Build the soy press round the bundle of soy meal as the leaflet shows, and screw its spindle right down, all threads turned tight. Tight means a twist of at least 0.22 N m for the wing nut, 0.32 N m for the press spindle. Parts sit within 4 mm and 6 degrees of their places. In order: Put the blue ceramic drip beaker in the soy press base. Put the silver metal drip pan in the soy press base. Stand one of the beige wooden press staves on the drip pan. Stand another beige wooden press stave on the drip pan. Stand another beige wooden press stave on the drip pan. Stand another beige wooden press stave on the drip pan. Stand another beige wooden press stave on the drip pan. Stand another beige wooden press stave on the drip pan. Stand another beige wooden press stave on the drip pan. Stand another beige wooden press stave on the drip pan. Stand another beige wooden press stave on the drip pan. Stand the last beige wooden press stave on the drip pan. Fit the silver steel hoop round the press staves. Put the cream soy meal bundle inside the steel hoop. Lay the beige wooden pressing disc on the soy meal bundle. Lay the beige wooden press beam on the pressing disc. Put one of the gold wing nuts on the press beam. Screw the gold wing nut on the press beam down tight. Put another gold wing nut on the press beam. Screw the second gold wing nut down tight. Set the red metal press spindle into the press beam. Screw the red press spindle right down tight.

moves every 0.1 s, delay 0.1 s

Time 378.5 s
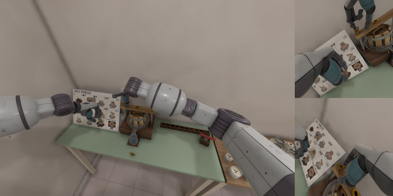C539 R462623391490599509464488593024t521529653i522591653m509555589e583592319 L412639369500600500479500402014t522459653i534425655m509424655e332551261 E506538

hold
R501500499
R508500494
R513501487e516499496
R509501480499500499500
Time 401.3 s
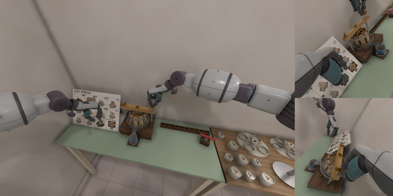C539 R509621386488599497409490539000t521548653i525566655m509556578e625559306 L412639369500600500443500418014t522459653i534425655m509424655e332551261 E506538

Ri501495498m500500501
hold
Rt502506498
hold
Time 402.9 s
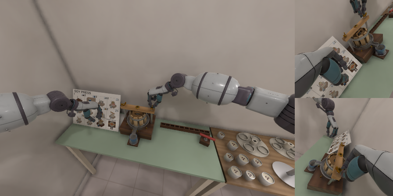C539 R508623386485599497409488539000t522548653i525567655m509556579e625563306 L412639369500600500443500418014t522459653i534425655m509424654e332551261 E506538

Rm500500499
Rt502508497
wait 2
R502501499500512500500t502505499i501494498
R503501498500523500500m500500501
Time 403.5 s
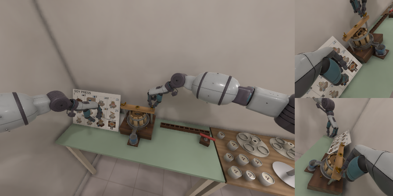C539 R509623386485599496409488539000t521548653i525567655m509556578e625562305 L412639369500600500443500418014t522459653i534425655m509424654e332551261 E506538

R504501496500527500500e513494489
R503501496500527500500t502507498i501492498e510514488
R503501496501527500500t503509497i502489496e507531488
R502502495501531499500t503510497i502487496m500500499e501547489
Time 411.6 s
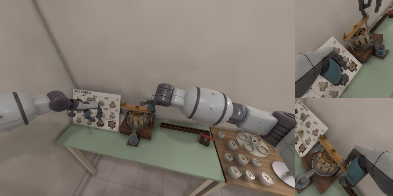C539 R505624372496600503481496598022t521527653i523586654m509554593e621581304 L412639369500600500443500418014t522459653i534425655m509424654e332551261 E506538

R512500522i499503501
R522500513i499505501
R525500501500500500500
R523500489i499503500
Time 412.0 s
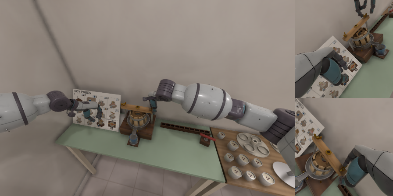C539 R510624379497600502480498598024t521527653i522589655m509554593e622578304 L412639369500600500443500418014t522459653i534425655m509424655e332551260 E506538

R513500480
R501500476500500499500e508498494
R488500480499499499500
R479500488499499499500i500496499
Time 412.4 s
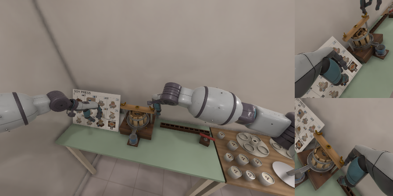C539 R513624371498600502480497598026t521527653i521593655m509554593e627578299 L412639369500600500443500418014t522459653i534425655m509424655e331551261 E506538

R475501499i500495499
R477501511499499499500
R485501520i500498500
R498501525
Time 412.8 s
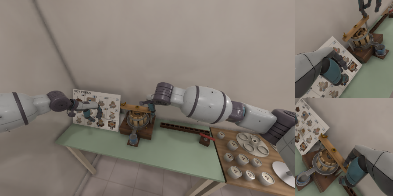C539 R505624371499600501479498598023t521527653i522586654m509554593e621579305 L412639369500600500443500418014t522459653i534425655m509424654e332551261 E506538

R511501521i499503501e502494500
R520500512500499500500i499503501
R519498504t500504500i500499501
R511496501t501507500i501494500
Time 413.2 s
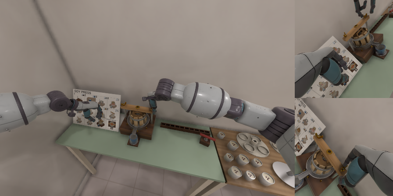C539 R509624379500600501478499597023t521527653i522588655m509554593e621577305 L412640369500600500443500418014t522459653i534425655m509424655e332551261 E506538

R503493500t500510500i500499500
R499490502501501500500t500511500
R497489502502501500500t500499500i500494499
R495491503503500501500t500502499i501488498m500500498
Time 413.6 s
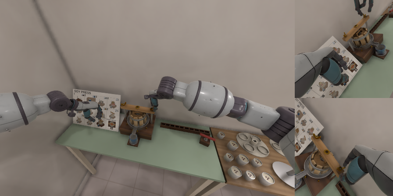C539 R510621380499600502478498598012t521538653i523587655m509554593e622576304 L412640369500600500443500418014t522459653i534425655m509424655e332551261 E506538

R494495504503500501500t501507497i502484497m500499496
R494498504503500501500t500501500i500500501m500500501
R496499503502500501500t500500501i500502501
Rt500499502i500500502
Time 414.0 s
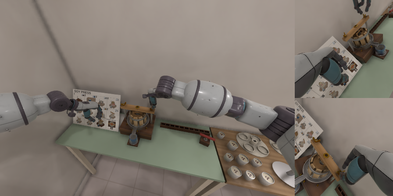C539 R508619381498600505478495597003t522541652i524575653m509553590e621576306 L412639369500600500443500418014t522459653i534425655m509424654e332551261 E506538

Rt500502500
Rt500501500i500499500
Rt500508499i501493498m500500498
Rt500501500i500498499m499500500
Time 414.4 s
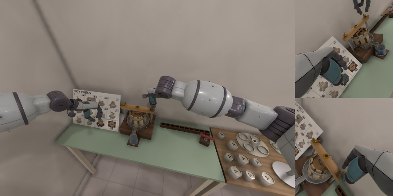C539 R508619382498600506478494597004t522540653i524576655m509554593e621577305 L412639369500600500443500418014t522459653i534425655m509424654e332551261 E506538

Ri500497500
Rt500503499i500495499m500500498
Rt500499500i500501500m501500500
R500502500
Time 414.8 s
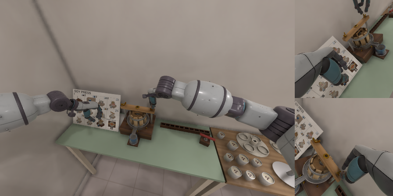C539 R508619382498600506478494597000t522543653i524571654m508554592e621577305 L412640369500600500443500418014t522459653i534425655m509424654e332551261 E506538

R500504500501501500500i499504501
R500508500501502500500t500499501
R499511500m499500500
R500512500
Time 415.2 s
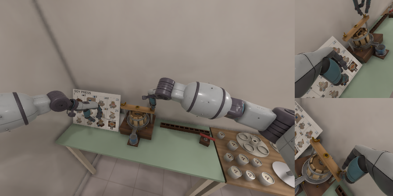C539 R508621382498600507480493598002t521542653i524574655m509554593e621578305 L412639369500600500443500418014t522459653i534425655m509424654e332551261 E506538

R500510500e500502499
R500506500
R500502500
hold
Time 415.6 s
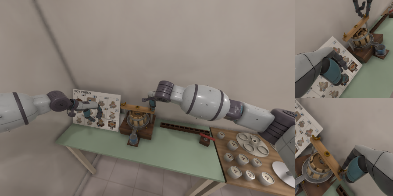C539 R507624382498600507480493598002t521541654i524574655m508554593e620579305 L412639369500600500443500418014t522459653i534425655m509424654e332551261 E506538

Rt500501499
hold
R500501500500505500500t500502499
R500501500500512500500
R500501500500516500500
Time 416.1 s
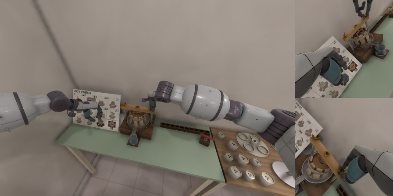C539 R507624382498600507483493598002t521541653i524574655m508554593e620580305 L412640369500600500443500418014t522459653i534425655m509424654e332551261 E506538

R500501500500517500500
R499501500500518499500t501503500i500499500e484503510
R500501500500518499500
R499500500500518499500t502503500
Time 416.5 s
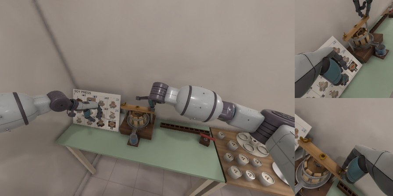C539 R508624382499600507507493599003t520541653i524575655m508554593e614582308 L412640369500600500443500418014t522459653i534425655m509424654e332551261 E506538

R499501500500518499500
R499501500500518499500i500498499
R500501500500518499500t503503499i500497499e480504510
R500501500500518499500
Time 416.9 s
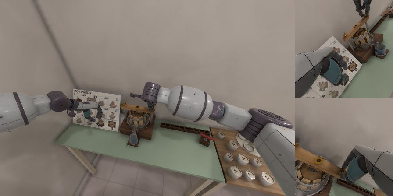C539 R508624382500600507532493594003t520541653i524576655m508554593e607585312 L412640369500600500443500418014t522459653i534425655m509424654e332551261 E506538

R500501500500518499500t504504499
R500501501499518499500i500496499
R499500500499518499500e480499510
R500500500500518499500t505505500e482492511
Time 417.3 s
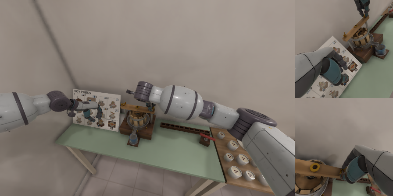C539 R508624382502600506555493583003t520541653i524575655m508554593e598587315 L412639369500600500443500418014t522459653i534425655m509424655e332551261 E506538

R500501500500518499500i500496499e485477514
R499501500500518499500i500496499e487459518
R500501500500518499500t507505499i500495499e487451519
R501501500499515500500e488462514
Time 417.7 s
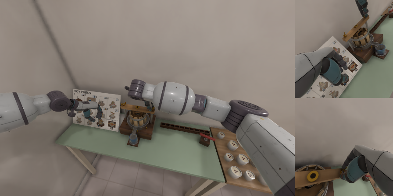C539 R507624382504600506575493566003t518541654i524576655m508554593e592578321 L412639369500600500443500418014t522459653i534425655m509424654e332551261 E506538

R501501500499511500500t510506499e491477509
R501500499499508500500t511506499i500494498e493486506
R501500500500498500500t512507498e501503499
hold
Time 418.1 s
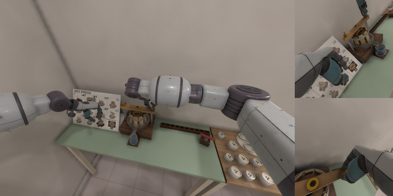C539 R507624382505600505584493553003t517540654i524575655m508554593e589565325 L412640369500600500443500418014t522459653i534425655m509424655e332551261 E506538

Rt512508498
L500501500
Rt511509498
Rt512508498i499496498
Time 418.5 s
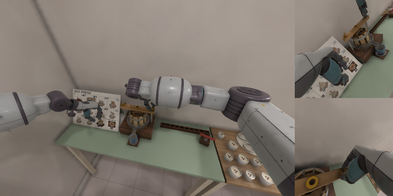C539 R507624382504600505582493557003t519540653i524574655m508554593e590567324 L412639369500600500443500418014t522459653i534425655m509424654e332551261 E506538

R500500500500496500500t512504498i498500498e504491500
R500500500500488500500t512502499i498503499e511479500
R500499501500483500500t512501498i498504499e516477498
R499499501500482500500t511500499i498504500 Lt500501500i500499500
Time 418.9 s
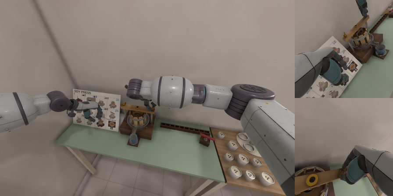C539 R507625382504600505579493561004t521540653i524575654m508554593e592563324 L412640369500600500443500418014t522459653i534425655m509424654e332551261 E506538

R499493502500487501500i498504500 L503494500t500505500i500496500m500496500
R499485502t506500500i499503501 L508487500t500508500i500492500m500492500
R504475500500498501500t503501500e509485497 L524482499t500510500i500490500m500490500
R511467497500498500500t501502500e515480495 L544481497
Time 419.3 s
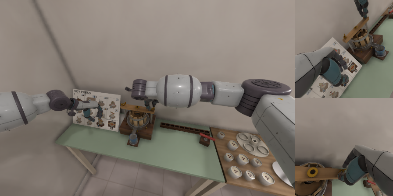C539 R507622382503600506563493577010t528536653i523580654m508554593e598558323 L414637368500600500443500418022t521463653i534421654m509421654e332551261 E506538

R527465492500496500500t494500500e532478486 L559484495500499500500
R545469486499493501500t492498501i500499500e550481475 L565490494
R556471483499490501500e562482465 L568493494
R559476481499489501500t496498500e564485458 L568496494500499500500
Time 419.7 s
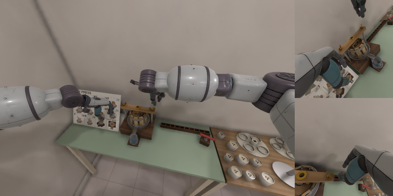C539 R518608379503600507558493581010t525537653i523581655m508554593e611550317 L436631367500600500444500417036t521470653i534414655m509414654e337551272 E506538

R559479481498489501500e562487452 L566497494
R559479482498489501500t499500500e559489446 L565497495
R559481481498489501500e556491441 L565497494501500499500
R560482481499489500500e552492437 L566498494501499499500
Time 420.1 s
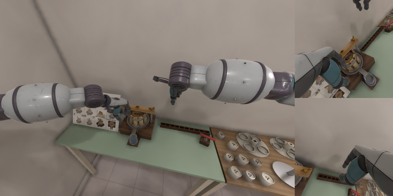C539 R543598370501600505544495589011t522535653i523580655m508554593e637544297 L464629364500600500444500417036t521470653i534414655m509414655e347554292 E506538

R560481481499489500500e546494435 L566498494
R560482480498490501500e542496432 L566498494
R560483481498490501500e536497431 L566498494
R560482481499489501500e531498429 L566497494501499500500
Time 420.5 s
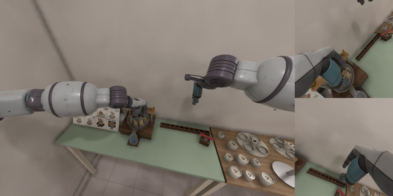C539 R568591362501600504530496595011t522536653i523580655m508554593e657541270 L492628362501600500445501416036t521470653i534414655m509414655e365558312 E506538

R560481481499489501500 L566496495
R560485480498489500500 L565499494500499500500e560509536
R559488482499489500500 L566497494e561506532
R558494482499490501500 L566497494501499499500e563504528
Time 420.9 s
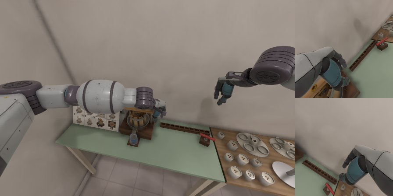C539 R594584354500600502514498599011t522536653i523580655m508554593e668541241 L520627360501600500447501415036t521470653i534414655m509414655e389562329 E506538

R545504486499492501500 L566498494e564505523
R526512491 L565497494e565505519
R511512497500498500500 L565497495e566504515
L565499495501499499500e566504512
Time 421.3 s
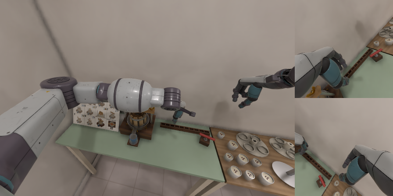C539 R612584348499600501502499600011t522536653i523580655m508554593e670543223 L548626357501600501447501415036t521470653i534414655m509414655e417564340 E506538

L565498495e566503507
L565499494e566503503
L564506494501499500500e564506498
L562518494e562512494
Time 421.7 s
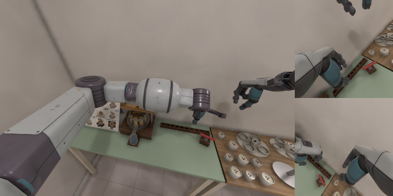C539 R613586348499600501501499600011t522536653i523580655m508554593e671543221 L576625355501600501448502414036t521470653i534414655m509414655e446565342 E506538

L554532496e553520491
L544545497e543527488
L530553499e530530487
L518555499501499498500e518534486
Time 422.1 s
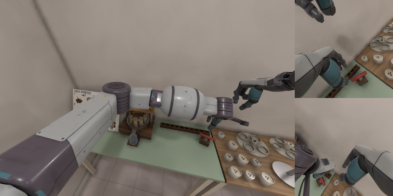C539 R613586348499600501501499600011t522536653i523580655m508554593e670543221 L599637352500600501449501414036t521470653i534414655m509414655e469572339 E506538

L508549500e507542485
L502538499e500544484
L499523501e497531489
Le497514495
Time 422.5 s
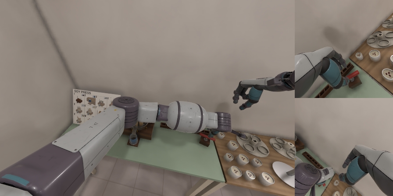C539 R613586348499600501501499600011t522536653i523580655m508554593e671543221 L605657352501600501450502414036t521470653i534414655m509414655e475588332 E506538

hold
hold
hold
hold
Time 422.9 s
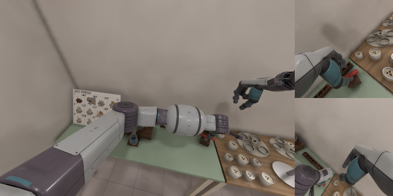C539 R613586348499600501501499600011t522536653i523580655m508554593e671543221 L605659352502600502450503414036t521470653i534414655m509414655e475591331 E506538

hold
L500505499e499507497
L499509499501501500500e499514494
L499515498e499521490
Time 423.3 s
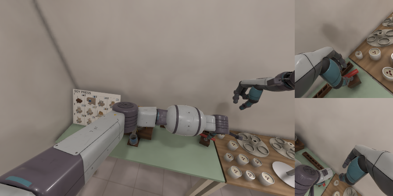C539 R613586348499600501501499600011t522536653i523580655m508554593e671543221 L605660352502600502450503414036t521470653i534414655m509414655e474592331 E506538

L499516500t500498500i500501500m500502500e500518491
L500516499500500500500t500495500i500505500m500505500
L500512500
L500506500t500496500i500505500m500505500
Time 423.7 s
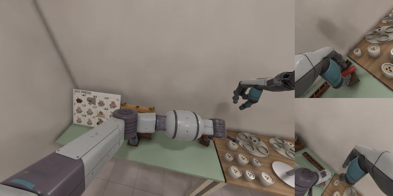C539 R613586348499600501501499600011t522536653i523580655m508554593e671543221 L604666352502600502449503414032t521468653i534415655m509416655e474600328 E506538

Lt500497500i500505500m500505500
Lt500497500i500505500m500505500
L500500500t500497500i500505500m500505500
Lt500496500i500505500m500505500
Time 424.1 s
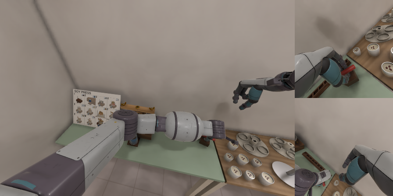C539 R613586348499600501501499600011t522536653i523580655m508554593e671543221 L604668352502600503449503414021t522464653i534422655m509422655e474600327 E506538

Lt500496500i500505500m500505500
Lt500496500i500501500m500501500
Lt500493498i499504499m500504498
Lt501484495i498508497m500507496
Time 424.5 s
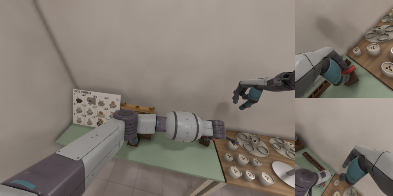C539 R613586348499600501501499600011t522536653i523580655m508554593e671543221 L605668352502600503449503414015t522461654i534425655m509426655e474600327 E506538

Lt502478492i498512495m499511494
Li498511496m499511495
Lt502478492i498512496m499512495
L500498500t502478493
L500491500
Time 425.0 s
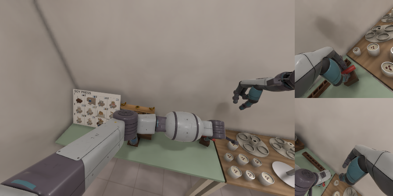C539 R613586348499600501501499600011t522536653i523580655m508554593e671543221 L604668352502600503449503414012t522459653i533426654m509427654e474600327 E506538

L500482500
L500474500
L497469501e497484509
L484462504500499501500e485481513
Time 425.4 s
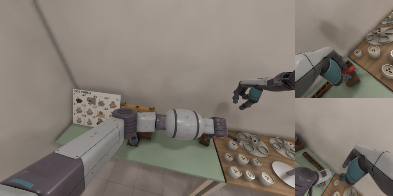C539 R613586348499600501501499600011t522536653i523580655m508554593e671543221 L604661352502600503449503414012t522459653i533427654m509427654e473598328 E506538

L469457509500498501500e472480516
L456458513499497500500e460481516
L449460515499496500500e454481514
L445464516499496501500e451482511
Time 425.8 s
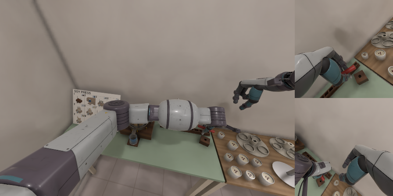C539 R613586348499600501501499600011t522536653i523580655m508554593e670543221 L593644355502600503451503413012t522460653i533427654m509427654e462590334 E506538

L444466516499496501500e450483508
L443469516499496501500e449483506
L443468516499496501500e449482504
L443468516499496501500e449481501
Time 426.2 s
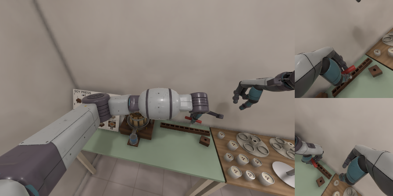C539 R613586348499600501501499600011t522536653i523580655m508554593e671543221 L570630361502600503457503410012t522460653i533427654m509427654e441583338 E506538

L443468517499496501500e450480498
L443468517499496501500e450480495
L442469516499496501500e451481493
L442468516500496501500e451481491
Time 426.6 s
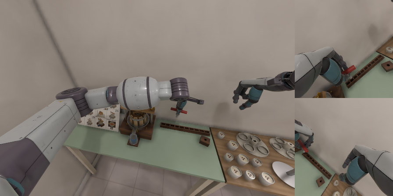C539 R613586348499600501501499600011t522536653i523580655m508554593e671543221 L546617368501600502462503408012t522460653i533427654m509427654e420575337 E506538

L443468516500495501500e452480489
L443467517499495500500e454480486
L443468517499496500500e455480484
L442470516499496501500t502477492i499511496m499510496e456482482
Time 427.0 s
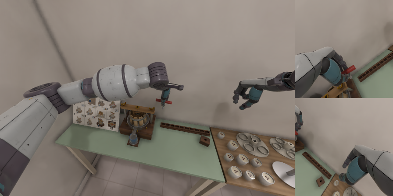C539 R613586348499600501501499600011t522536653i523580655m508554593e671543221 L522603375501600503468503405012t522460653i533427654m509427654e399567332 E506538

L441472516499496501500e458484480
L440481517499496501500e457488476
L441497517500496500500e459495473
L453521514500496500500e467507475
